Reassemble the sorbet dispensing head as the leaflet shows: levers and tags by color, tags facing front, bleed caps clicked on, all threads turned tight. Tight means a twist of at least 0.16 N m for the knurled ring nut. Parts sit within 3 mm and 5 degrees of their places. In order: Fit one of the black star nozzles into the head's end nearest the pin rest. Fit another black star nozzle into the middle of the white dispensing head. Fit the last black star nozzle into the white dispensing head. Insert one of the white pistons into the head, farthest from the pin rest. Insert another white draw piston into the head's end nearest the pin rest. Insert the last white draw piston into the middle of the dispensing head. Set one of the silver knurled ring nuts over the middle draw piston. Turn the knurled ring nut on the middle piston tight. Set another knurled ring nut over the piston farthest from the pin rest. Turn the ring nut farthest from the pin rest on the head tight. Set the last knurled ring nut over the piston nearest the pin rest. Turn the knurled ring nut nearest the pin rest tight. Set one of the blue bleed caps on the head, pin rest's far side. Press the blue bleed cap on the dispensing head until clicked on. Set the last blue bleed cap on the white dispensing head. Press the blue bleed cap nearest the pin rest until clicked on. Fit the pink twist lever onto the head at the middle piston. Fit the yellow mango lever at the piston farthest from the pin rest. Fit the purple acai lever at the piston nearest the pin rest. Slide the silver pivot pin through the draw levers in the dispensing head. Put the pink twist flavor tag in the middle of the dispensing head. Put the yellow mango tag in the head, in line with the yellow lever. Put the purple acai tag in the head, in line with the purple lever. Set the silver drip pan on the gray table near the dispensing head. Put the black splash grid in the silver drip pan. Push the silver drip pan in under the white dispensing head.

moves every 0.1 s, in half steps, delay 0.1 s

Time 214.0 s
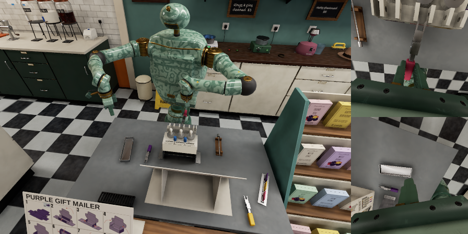C542 R411661433500600500462501592000e385605500 L518671443501600503402500521019e588608423

L494500500
hold
hold
L500498492
L498498482
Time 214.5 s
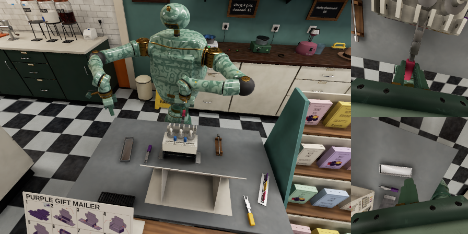C542 R412661433500600500462501592000e385605500 L516671443500600503401500514019e586607422

L496498470
L493500465
L494504469
L496508476
L497506483
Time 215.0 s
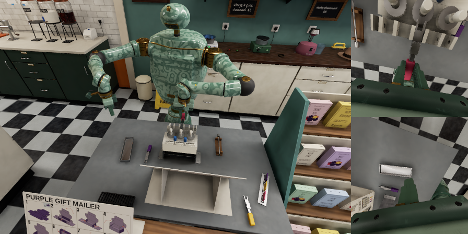C542 R412661433500600500462501592000e385605500 L515672435501600503401500514019e586608422

L499502487
L497500486
L497500483
L497498486
L499498490
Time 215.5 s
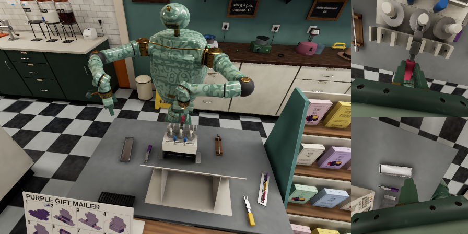C542 R412661433500600500462501592000e385605500 L514673431500600503401500514019e586608422

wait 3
L500498500
hold
hold
L500500500500500500514
hold
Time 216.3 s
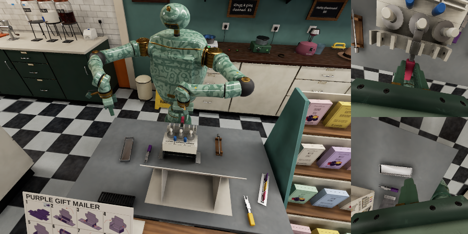C542 R412661433500600500462500592000e385605500 L514672430500600503401500514019e585608422

hold
hold
L500494500
L500476500
L501456501
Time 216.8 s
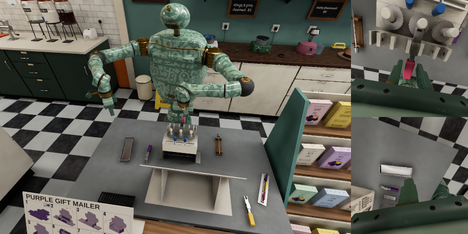C542 R412661433500600500462501592000e385605500 L514672429500600503401500514033e585608422

L501446501
L501448501
L501468501
L500488500
hold
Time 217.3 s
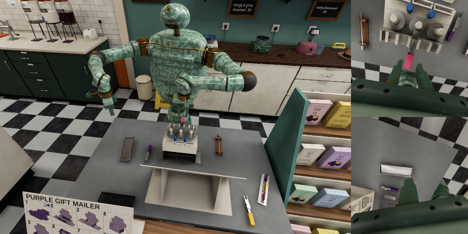C542 R412661433500600500462501592000e385605500 L514661429500600503401500514033e586601422

hold
hold
B499504495
B497510487
B495517477
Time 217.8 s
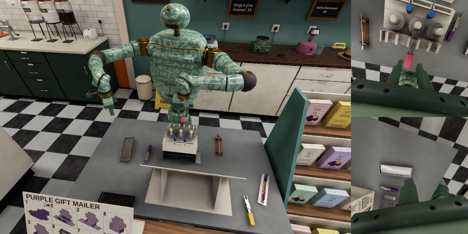C542 R411661434501600500463501593000e386605500 L514661429501600503401500515033e586601422

B493524469
B491531461
B489537453
B489541447
B488545442
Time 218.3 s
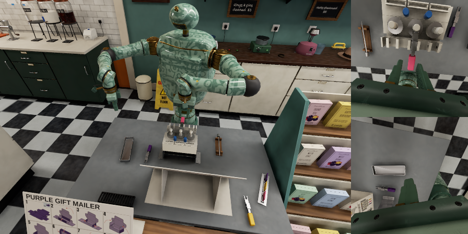C542 R415661446500600500476501597000e397605514 L516661427501600503404500528033e586601411

B487547438
B487549436
B487550435
B487550436
B487548438
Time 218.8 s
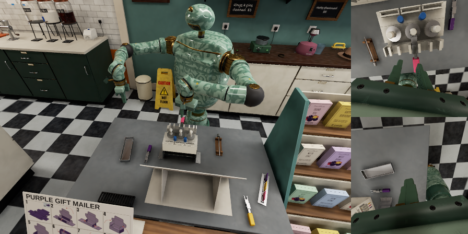C542 R424661465500600499499501600000e422605535 L518661424501600502413500550033e582601392

B488545442
B489541447
B490536453
B491531460
B493525468
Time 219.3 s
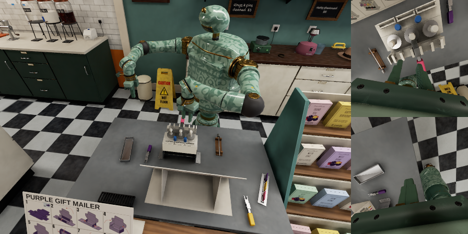C542 R435661480500600499519501598000e448605549 L519661420502600502425500566033e575601376

B495518477
B497510487
hold
hold
hold
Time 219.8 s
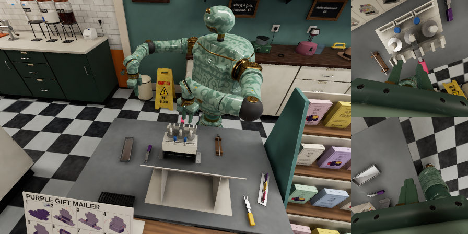C542 R439661483500600499525501597000e458605553 L519661419502600502429500570033e572601370

hold
hold
L514498491500486500500
L528498480500470500500
L548498466500452500500
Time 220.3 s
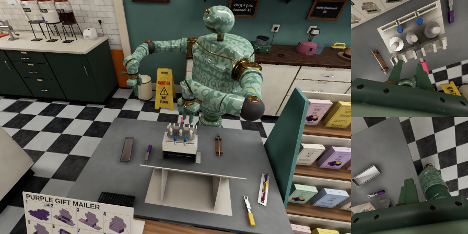C542 R439661483500600499525501597000e458605553 L521660418502600502424500565033e573601370

L565500454500436500500
L573498449500428500500
L575498447499424499503
L573498446499424499500
L572498444499424499500
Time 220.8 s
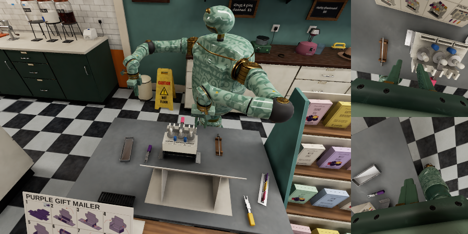C542 R439661483500600499525501597000e458605553 L538660405500600503400499509036e597599366

L567498440499424499500
L562498437499424499503
L559498435500424497500
L558498433500422497500
L556498435499422499500
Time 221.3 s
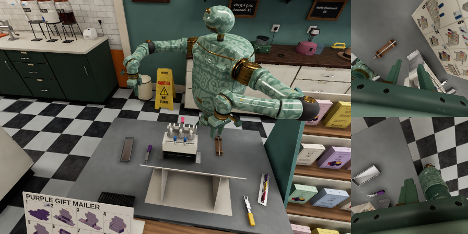C542 R439661483500600499525501597000e458605553 L555660389499600502419500442039e624602371

L556498435499424499504
L553496432499426499500
L549498428499424499500
L543498425499424499500e530508521
L542498423500424497504e523508514
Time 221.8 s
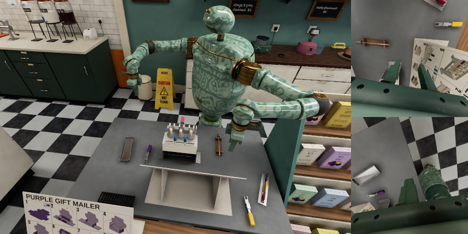C542 R439661483500600499525501597000e458605553 L570659370498600500477500403043e641604380

L539496423500424500500e516504510
L539496423500424500500e511498506
L539498423499424499500e504498501
L536498421499424499500e497500497
L531498418499426499500
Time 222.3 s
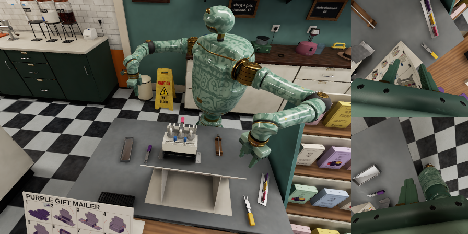C542 R439661483500600499525501597000e458605553 L580659349499600500547500412047e645604383

L528500415499426499500
L525506415500424500500
L522514415500426500500
L518530416499430499500
L514548424499436499500
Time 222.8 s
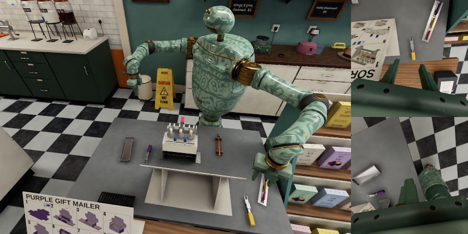C542 R439661483500600499525501597000e458606553 L588661327500600501593500462047e640603379

L510558442499452499500
L507562462497470500500
L501564482497486500500
L500562494
L497562500
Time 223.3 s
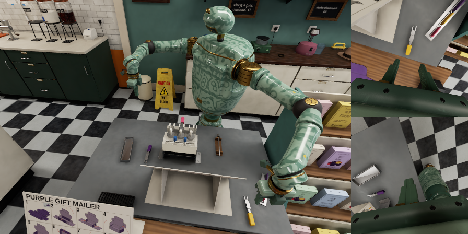C542 R439661483500600499525501597000e458606553 L590677315500600500600500494047e630604374

L499562501
L499562501
L501562501
L501560501e473508490
L500556503
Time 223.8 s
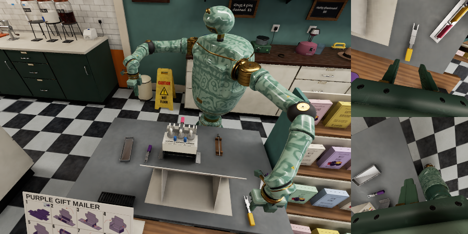C542 R439661483500600499525501597000e458606553 L590694315501600500600499493047e625607371

L499542501
L501532501
L500514500
L500504500
hold
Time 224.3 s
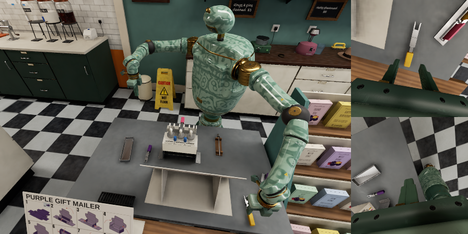C542 R439661483500600499525500597000e458605553 L590703315501600500600499493047e619610370

hold
L500524503501502501500
L499548504
L500552503
L501542501
L501536501
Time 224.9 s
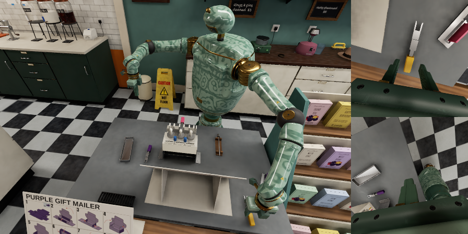C542 R439661483500600499525500597000e458605553 L590711316500600500600500492047e615614369

L499534501
L499522501
hold
hold
hold
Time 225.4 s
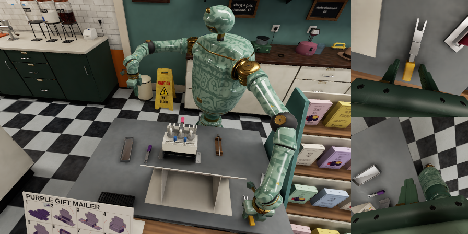C542 R439661483500600499525500597000e458605553 L590718316500600500600500492047e611618369

L501498499500500500466
hold
hold
hold
L501494501
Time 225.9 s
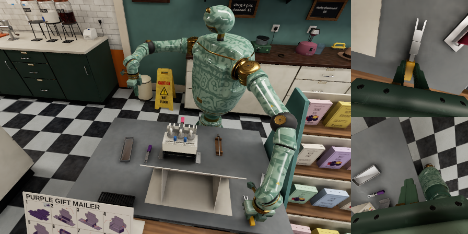C542 R439661483500600499525500597000e458605553 L590717316500600500600500492019e611618369

L501486501500500500491
L500468500
L499448501
L500430500
L501422501
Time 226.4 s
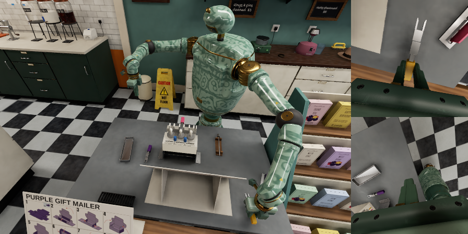C542 R439661483500600499525500597000e458605553 L590709316500600500600500492019e615614369

L501418501
L500418500
L500418500500502500500
L500418500
L501418501
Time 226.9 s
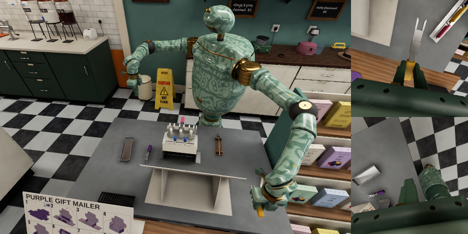C542 R439661483500600499525500597000e458605553 L590688316500600500600500492019e626606372

L500418503
L496418507501504499500
L489416514501512499500
L480412526500520500500
L473408538501528501500
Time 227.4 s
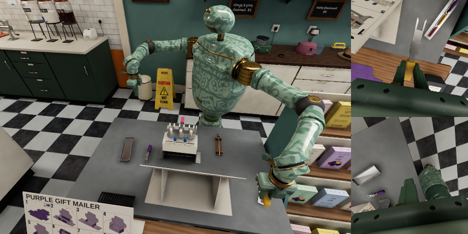C542 R439661483500600500525500597000e458605553 L588665318500600500599500486019e632603375

L465414550503536500500
L458428557501542499500e501500501
L451450567500550500500e500502500
L444472577503558500500e499502499
L438490585503564500500
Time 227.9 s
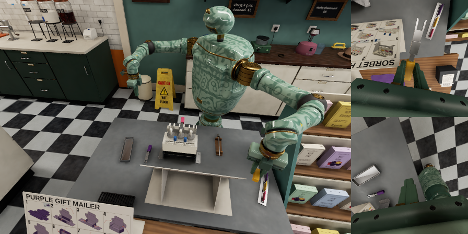C542 R439661483500600500525500597000e458606553 L578647332500600499587500450019e635602376

L436502591503568500500
L436508591503568500500
L436512591503568500500
L434514592503568500500
Re499500499 L436516591501566501500e459490482
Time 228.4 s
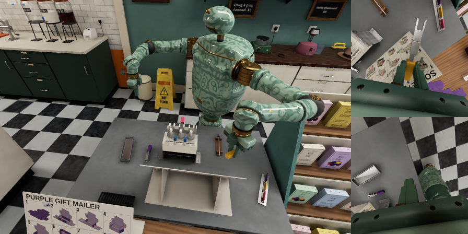C542 R439661483500600499525500597000e458606553 L561648355501600499542499409019e631602374

L436516591501566501500
L437514590501568501500
L438518591503568500500
L436516588503566500500
L436514588501566499500
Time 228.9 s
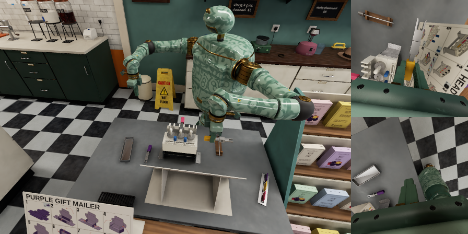C542 R439661483500600500525500597000e458606553 L543652378500600499482500402019e617599369

L437514590501566501500
L437514590501566501500
L437516590501566501500
L437516590501566501500
L437514590501566501500
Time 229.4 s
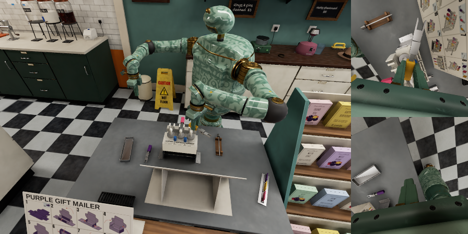C542 R439661483500600500525500597000e458606553 L526656401500600499428500430019e592600367

L438514588500566500500
L437514587501566501500
L436516588501568501500
L437514587501566501500
L445518578501558501500
